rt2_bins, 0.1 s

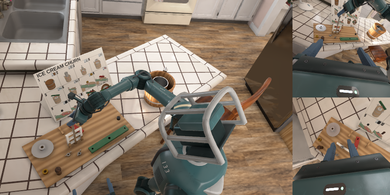R 574 -131 220, 58 9 -81, 16 -99 1, 37. L 357 165 298, 44 -77 -45, -84 -53 9, 110. Base. Camera 227 438 1150, 3 -66 -75, -97 -21 15

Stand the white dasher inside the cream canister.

0 128 128 120 128 128 128 168 128 128 128 128 128 128 0 128 128 128
